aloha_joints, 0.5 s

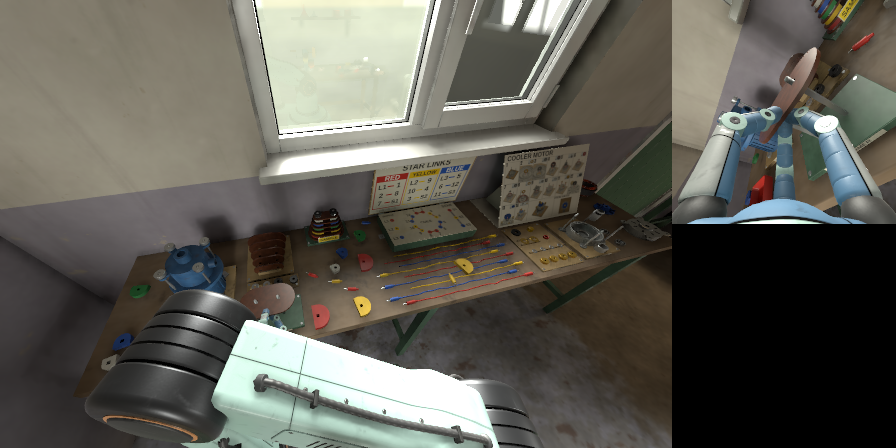R joints -59 52 132 -108 99 5, 346 235 831, 98 -21 -5, -5 0 -100, 0, tips 0 -10 145, 5 4 146, -5 4 145. Torso joints 176. Base. Head -26 46. Camera 51 175 1427, 63 -30 -72, -44 -90 0
[-1.036, 0.911, 2.297, -1.884, 1.729, 0.091, 0.00, 0.000, -0.010, 0.145, 0.005, 0.004, 0.146, -0.005, 0.004, 0.145, 0.176, 0.000, 0.000, 0.000, -0.451, 0.800]

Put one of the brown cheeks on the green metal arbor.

[-1.019, 0.987, 2.254, -1.903, 1.692, 0.121, 0.25, 0.000, 0.017, 0.127, -0.026, -0.015, 0.114, 0.026, -0.015, 0.114, 0.176, 0.000, 0.000, 0.000, -0.451, 0.800]
